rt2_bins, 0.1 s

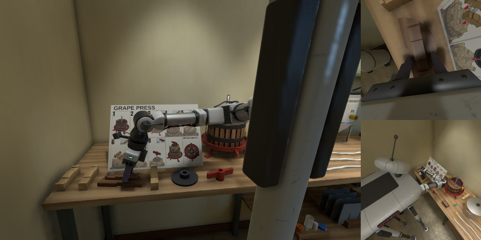R 582 352 34, 9 30 -95, 96 -28 0, 49. Base. Camera -17 314 407, 93 -26 -26, -27 -96 1

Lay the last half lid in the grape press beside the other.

0 128 128 128 128 128 128 234 128 128 128
